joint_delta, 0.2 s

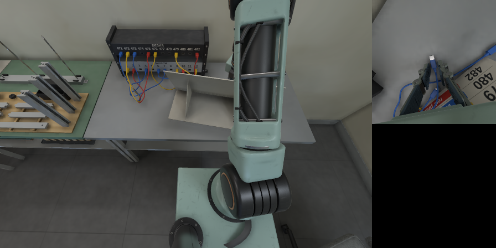R joints -10 41 -23 103 17 26 16, 576 -104 792, 20 -15 -97, -59 -81 0, 22. Torso joints 287. Base. Camera -14 137 1405, 49 1 -87, 3 -100 0

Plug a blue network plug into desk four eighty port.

R503506505501503491499500
